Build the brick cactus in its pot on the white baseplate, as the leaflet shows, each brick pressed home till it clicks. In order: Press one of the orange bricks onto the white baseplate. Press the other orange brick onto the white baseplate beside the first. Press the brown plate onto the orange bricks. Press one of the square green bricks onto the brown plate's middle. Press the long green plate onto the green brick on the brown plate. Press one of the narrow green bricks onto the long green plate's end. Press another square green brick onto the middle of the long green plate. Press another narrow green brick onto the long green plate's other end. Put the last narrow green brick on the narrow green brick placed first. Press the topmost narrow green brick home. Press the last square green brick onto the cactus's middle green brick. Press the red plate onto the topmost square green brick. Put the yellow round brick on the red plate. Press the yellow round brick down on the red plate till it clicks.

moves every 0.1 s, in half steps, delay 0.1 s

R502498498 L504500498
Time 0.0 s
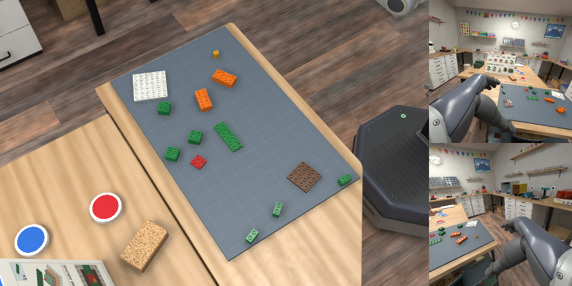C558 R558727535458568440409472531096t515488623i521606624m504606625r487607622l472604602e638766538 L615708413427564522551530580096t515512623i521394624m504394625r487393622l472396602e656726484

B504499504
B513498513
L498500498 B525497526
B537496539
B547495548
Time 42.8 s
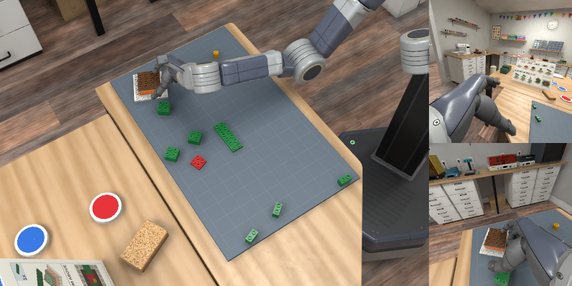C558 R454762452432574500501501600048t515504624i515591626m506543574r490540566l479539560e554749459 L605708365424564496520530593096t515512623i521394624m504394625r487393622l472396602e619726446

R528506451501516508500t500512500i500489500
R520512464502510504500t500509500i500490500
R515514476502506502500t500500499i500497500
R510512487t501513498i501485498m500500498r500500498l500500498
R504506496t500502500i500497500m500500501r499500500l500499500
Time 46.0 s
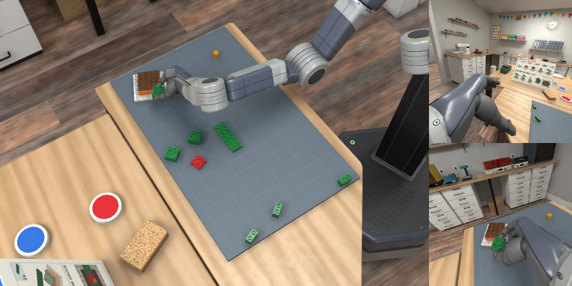C558 R453760452429571500500501600013t515528624i515568625m507543566r490540558l479540553e554750460 L605708365424564496521530593096t515512623i521394624m504394625r487393622l472396602e619726446

R468486563500480502500
R478502550500484502500m500501498r499501499l500501499
R484510534500488502500e503508529
R491516521
R497514510500498500500m500501499r500502499
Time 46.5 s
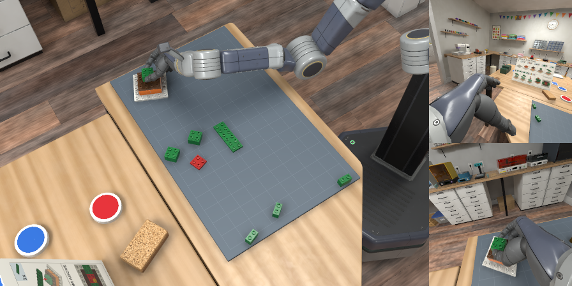C558 R447761464429570490487501599014t515528624i515568625m507544563r490542556l478541551e555753468 L605708365424564496521530593096t515512623i521394624m504394625r487393622l472396602e619726446

R502510502
R502506502
hold
hold
R504498500
hold
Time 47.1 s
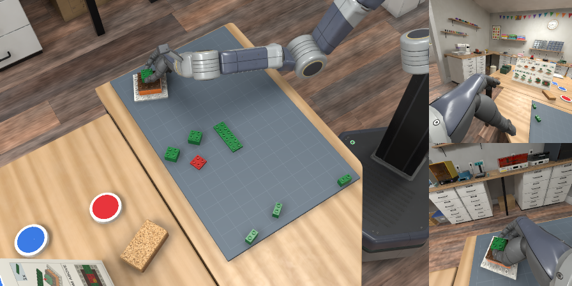C558 R446763464430570490486501599014t515528624i515568625m507545562r490543556l478542551e556754468 L605708365424564496521530593096t515512623i521394624m504394625r487393622l472396602e620726446

hold
R504498498504500500500
R504500496506502501500
R504500496
R504500498
R504502500
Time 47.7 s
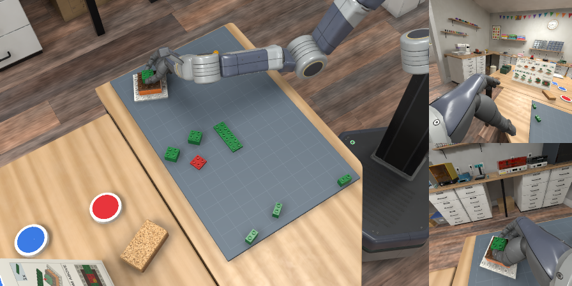C558 R447764464429570492487498599014t515528624i515568625m507545562r490543556l478542551e556754468 L605708365424564496521530593096t515512623i521394624m504394625r487393622l472396602e620726446

R502502500
R502502500
R502502500
hold
hold
R504508500
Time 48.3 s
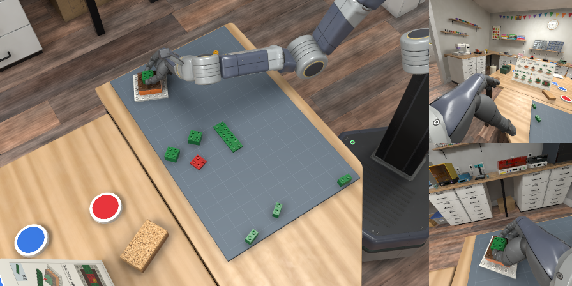C558 R447764464429570492487498599014t515528624i515568625m507545562r490543556l478542551e556754468 L605708365423564496520530593096t515512623i521394624m504394625r487393622l472396602e620726446

R504514500
R504520500t500522493
R504524500
hold
hold
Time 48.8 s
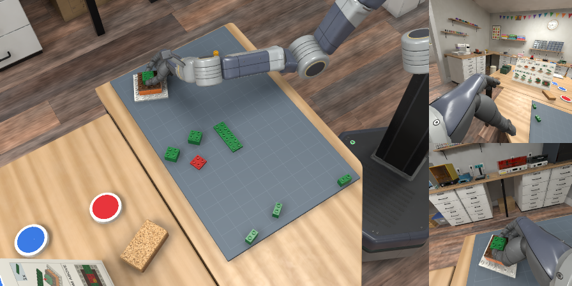C558 R447765464428569492487498599014t517528624i516568625m507545562r490543556l478542551e557754468 L605708365423564496521530593096t515512623i521394624m504394625r487393622l472396602e620726446

R502506500t498516495i502483495
R502498500t500505499i501494499
R502496500t500499500i500501500
Rt501498500i500502500
Rt501497500i500503500
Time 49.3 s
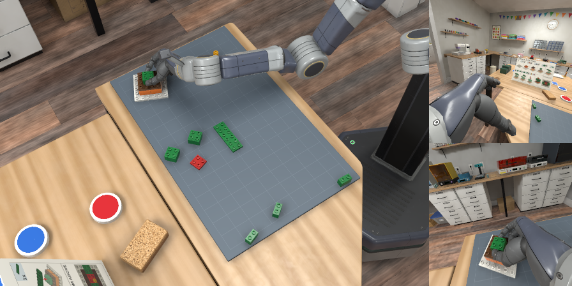C558 R447765464429570492487498599017t516526624i516571625m507545562r490543556l478542551e556754468 L605708365424564496521530593096t515512623i521394624m504394625r487393622l472396602e620726446

R504496500t500496500i500504500
R506484499500498500500t499493500i500505500m500499505r500498504l500499501
R511472495500496500500i500502500m500498507r500499503l501498505
R518466488500490500500m500499508r500498507l500499504
R526468483500482500500t499499500m500500506r500500504l500499503
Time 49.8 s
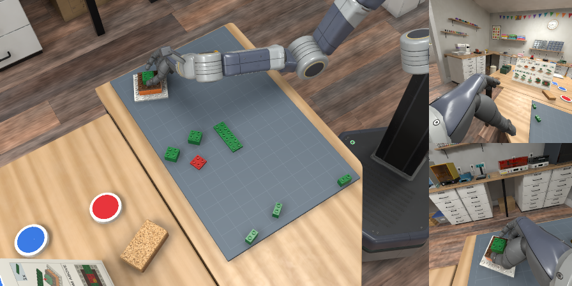C558 R449761462430571489483498599025t516519624i516575625m507543569r490541560l478540555e557754468 L605708365424564496521530593096t515512623i521394624m504394625r487393622l472396602e620726446

R531472479500474498500i499500500m500500504r500500504l500500502
R533478480500468498500m500500503r500500502
R533482480500466498500r500500502l501500502
R533486478500466498500
R533488478502466498500r500499501l500500502
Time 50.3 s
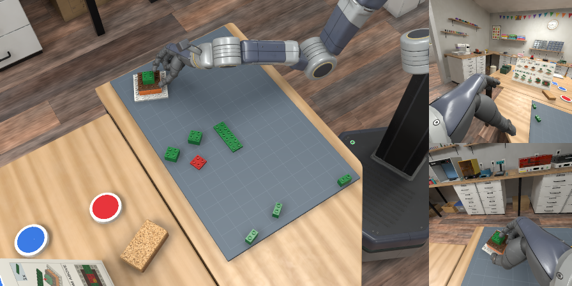C558 R457756456437572470456499590026t515519624i515575625m507544574r490541565l479539558e565759471 L605708365424564496521530593096t515512623i521394624m504394625r487393622l472396602e620726446

R531490479502466500500r500499501
R531490479500466498500r500499501l500500501
R529492479500466498500
R528492481500466498500
R529494479500464498500
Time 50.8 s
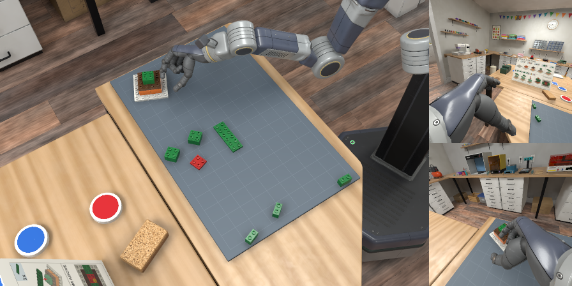C558 R465754449451574453430499571026t515519624i515575625m507544574r490540566l478539559e571762475 L605708365424564496521530593096t515512623i521394624m504394625r487393622l472396602e620726446

R529494479502466500500
R529496479502466500500
R529496479500466498500
R529496479500466498500
R529498479502466498500
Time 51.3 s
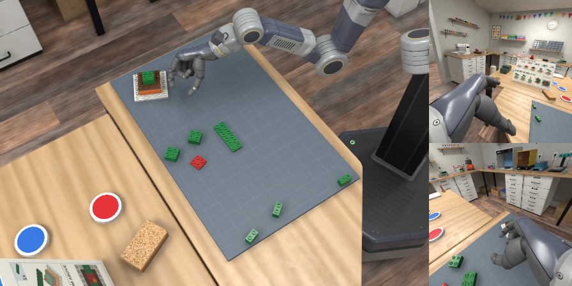C558 R473753443470575441411499545026t515519624i515575625m507544574r490540566l478539559e573764478 L605708365424564496521530593096t515512623i521394624m504394625r487393622l472396602e620726446

R529498479502466500500
R529500479502464500500e496500514
R529500479502464498500
R527500479502466498500
R527502477502466500500
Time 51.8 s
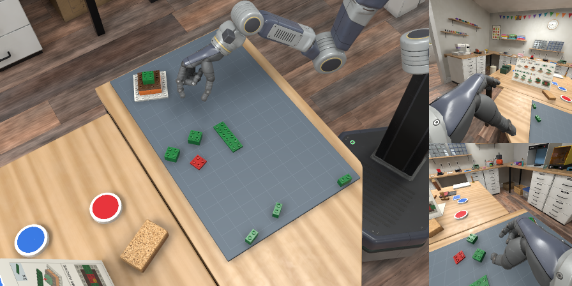C558 R481754437491576436401499513026t515519624i515575625m507544574r490540566l478539559e572764480 L605708365424564496521530593096t515512623i521394624m504394625r487393622l472396602e619726446

R529502475502466500500
R529502477502466500500
R529504477502466498500
R529504475502466498500
R529506475502466500500
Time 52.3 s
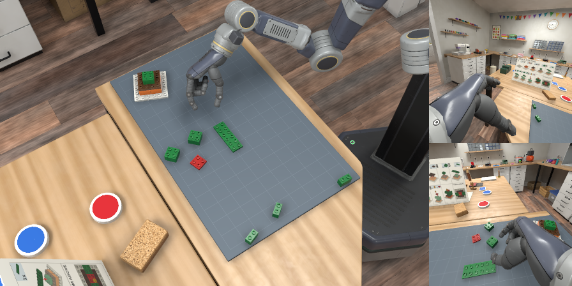C558 R489755430512578438402500481026t515519624i515575625m507544574r490540566l478539559e570763481 L605708365424564496521530593096t515512623i521394624m504394625r487393622l472396602e619726446

R529510475502466500500
R531514473502466500500
R534516472502468500500
R531522473500472500500
R527528477500476500500
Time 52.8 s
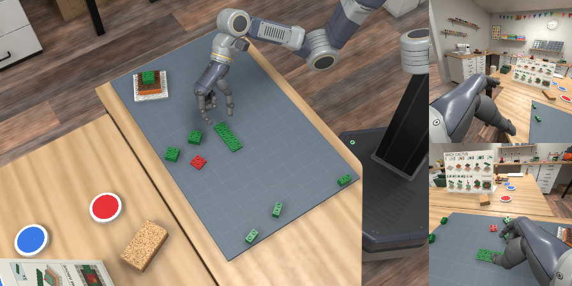C558 R498760423530579446412500452026t515519624i515575625m507544574r490540566l478539559e568762481 L605708365424564496521530593096t515512623i521394624m504394625r487393622l472396602e619726446

R522532484502484500500
R513528491
R506518497500498502500
R504510500
hold
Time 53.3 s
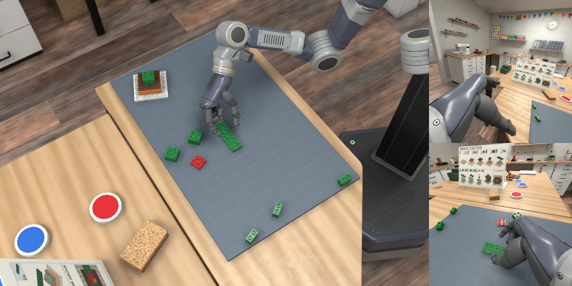C558 R501766421533579449416500445026t515519624i515575625m507544574r490540566l478539559e571763481 L605708365424564496521530593096t515512623i521394624m504394625r487393622l472396602e619726446

hold
hold
R502506500
R500514500
R500522498498500498500
R502524498
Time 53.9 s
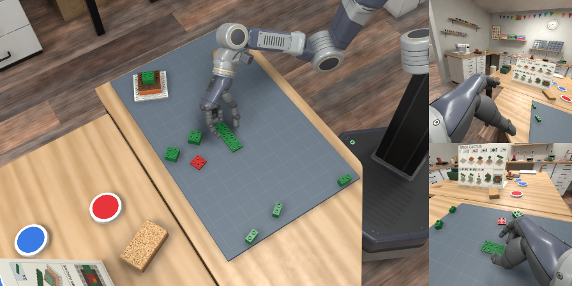C558 R500769421534579449416500445026t515519624i515575625m507544574r490540566l478539559e572763481 L605708365424564496521530593096t515512623i521394624m504394625r487393622l472396602e619726446

R502520500
R502514500t499504500i500495500
R504508500
R504504500t500504500i500494500
Rt500504500i500494500
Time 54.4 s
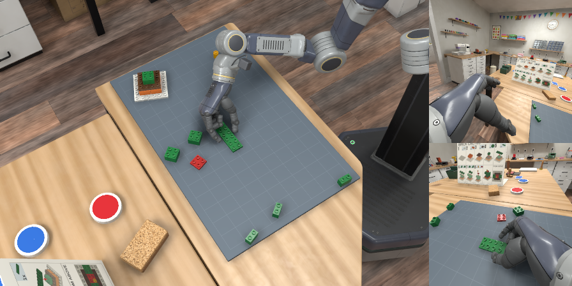C558 R500774420534578448416500445020t515522624i515571625m507544574r490540566l478539559e573764481 L605708365424564496521530593096t515512623i521394624m504394625r487393622l472396602e619726446

R502500500i500494500
Rt500504500i500494500
Rt500499500i500494500
Rt501503500i501496499
Rt500507499i501493498m500500498r500501498l501500498
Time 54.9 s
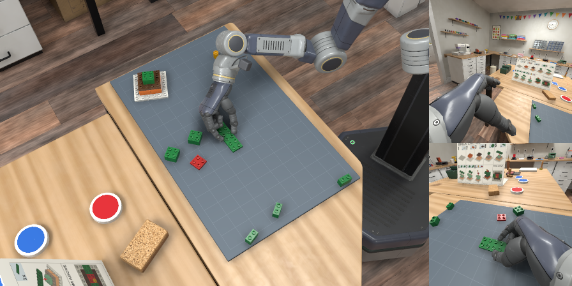C558 R500774420534578448416500445014t515524624i515564626m507544574r490540566l478539559e573764481 L605708365424564496521530593096t515512623i521394624m504394625r487393622l472396602e619726446

Rm500500497r500500497
Rt500509498i501493498m500500497r500500497l501500497
Ri501493498m500500497r500500497
Rt500506499i501493498m500500497r500500497l500500498
R502500500t500507499i501492498m500500497l500501498
R500492502t500508498i501491497m500500497r500501498
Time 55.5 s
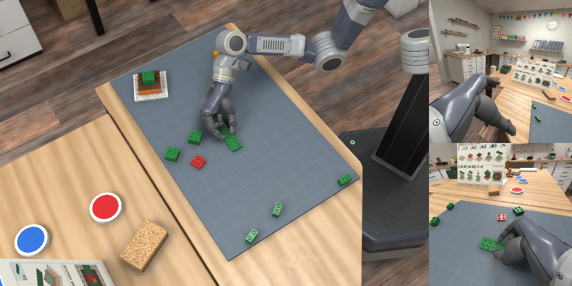C558 R500774420534578448416500445007t516530624i516560625m507544569r490540561l479540555e573764481 L605708365424564496521530593096t515512623i521394624m504394625r487393622l472396602e620726446

R495484507500502500500t500509498i502490497m500500497r500501498l500501498
R484472518500504502500t500507498i501492498m500500497r500501498l500501498
R470466529500506502500t499503499i500496499r500501498
R455464541500510500500m500501499
R442464550500514500500r499501499e456480515
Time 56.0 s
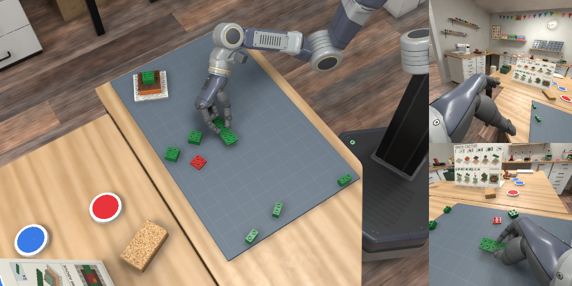C558 R495768425532579447414500448007t516530624i516560625m507544565r490542558l478541552e567761481 L605708365424564496521530593096t515512623i521394624m504394625r487393622l472396602e619726446

R435466557500516500500
R433468559500518500500
R432472561500520500500
R432474561500520502500
R430476560500520502500
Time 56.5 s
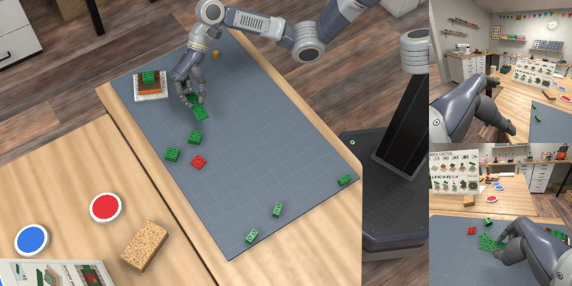C558 R476760441523578442407500463008t515530624i516560625m507545565r490542558l478541552e555755485 L605708365424564496521530593096t515512623i521394624m504394625r487393622l472396602e619726446

R430478560502520500500
R430480560502518500500i501496499
R432484561500518500500
R439490555500518502500
R448494546500514502500t500505499i500495498
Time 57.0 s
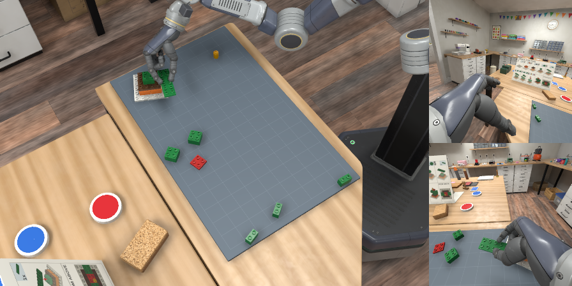C558 R456755457513578439402501480007t515530624i516559625m507545565r490542558l478541552e545745490 L605708365424564496521530593096t515512623i521394624m504394625r487393622l472396602e619726446

R460500536500510502500t501506498i501493497m500500499l500500499
R471504527500508500500t501508498i501492497r500501499
R484508518t501507498i501494498m500500498
R491508511502502502500t500504499i500497499m500500499
R498506504m500500501
